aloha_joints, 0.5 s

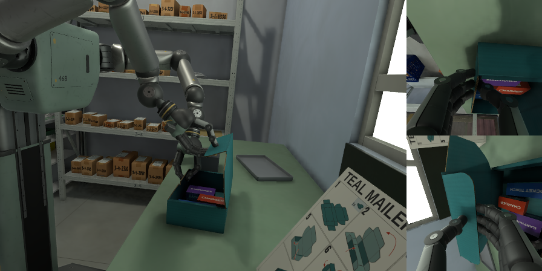R joints 116 5 -124 117 -69 -40 23, 592 -27 1012, 80 1 -61, -61 0 -80, 16, tips 0 -22 146, 23 11 147, 0 12 147, -23 11 147. L joints 98 38 -124 106 -35 9 -23, 501 79 864, 0 -47 -88, 100 0 0, 0, tips 0 10 144, 23 -6 146, 0 -5 146, -23 -5 146. Torso joints 744. Base. Camera 695 -742 1218, -16 96 -23, 98 18 7
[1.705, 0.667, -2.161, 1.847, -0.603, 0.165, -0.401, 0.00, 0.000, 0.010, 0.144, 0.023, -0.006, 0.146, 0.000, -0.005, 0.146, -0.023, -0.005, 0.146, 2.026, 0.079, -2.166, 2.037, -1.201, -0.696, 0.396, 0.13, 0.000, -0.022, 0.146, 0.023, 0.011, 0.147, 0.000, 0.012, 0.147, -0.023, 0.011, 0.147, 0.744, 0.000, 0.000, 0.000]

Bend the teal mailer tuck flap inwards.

[1.710, 0.670, -2.159, 1.855, -0.607, 0.163, -0.396, 0.00, 0.000, -0.008, 0.134, 0.023, 0.002, 0.142, 0.000, 0.005, 0.142, -0.023, 0.005, 0.142, 2.112, 0.159, -2.068, 2.200, -1.244, -0.466, 0.441, 0.36, 0.000, -0.035, 0.143, 0.023, 0.029, 0.147, 0.000, 0.028, 0.147, -0.023, 0.029, 0.146, 0.742, 0.000, 0.000, 0.000]
